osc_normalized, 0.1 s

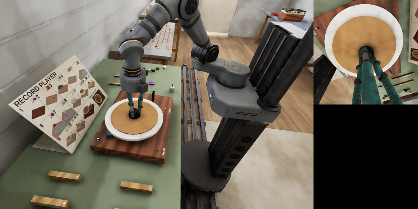R 506 210 143, 0 0 -100, 93 36 0, 29. Base. Camera 370 729 651, 5 -75 -66, -99 -12 6

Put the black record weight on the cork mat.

[0.000, 0.000, 0.000, 0.000, 0.000, 0.000, 0.35, 0.000, 0.000, 0.000]
